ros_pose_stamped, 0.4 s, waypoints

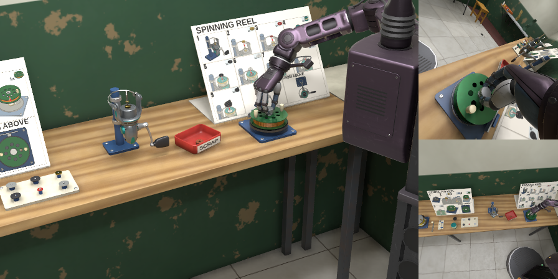R 497 -174 831, 0 -1 -100, 10 100 -1, 17, tips 12 25 104, 19 54 105, 4 54 105, -8 33 50, -18 33 45. Base. Camera -498 1139 1620, 60 -64 -48, -74 -68 -2
pose: {position: {x: 0.4971, y: -0.1743, z: 0.8315}, orientation: {x: -0.050, y: -0.999, z: 0.005, w: 0.000}}
gripper: {position: 0.0169}
thumb: {thumb_x: 0.0121, thumb_y: 0.0245, thumb_z: 0.1042}
index: {index_x: 0.0195, index_y: 0.0545, index_z: 0.1050}
middle: {middle_x: 0.0041, middle_y: 0.0536, middle_z: 0.1050}
ring: {ring_x: -0.0079, ring_y: 0.0334, ring_z: 0.0498}
little: {little_x: -0.0177, little_y: 0.0329, little_z: 0.0450}
base: {forward: 0.0000, left: 0.0000, turn_left: 0.000}

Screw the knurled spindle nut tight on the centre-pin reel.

pose: {position: {x: 0.4972, y: -0.1743, z: 0.8313}, orientation: {x: -0.330, y: -0.944, z: 0.000, w: 0.001}}
gripper: {position: 0.0020}
thumb: {thumb_x: 0.0144, thumb_y: 0.0446, thumb_z: 0.0966}
index: {index_x: 0.0187, index_y: 0.0449, index_z: 0.1021}
middle: {middle_x: 0.0043, middle_y: 0.0442, middle_z: 0.1006}
ring: {ring_x: -0.0079, ring_y: 0.0334, ring_z: 0.0487}
little: {little_x: -0.0173, little_y: 0.0329, little_z: 0.0439}
base: {forward: -0.0002, left: -0.0002, turn_left: -0.001}
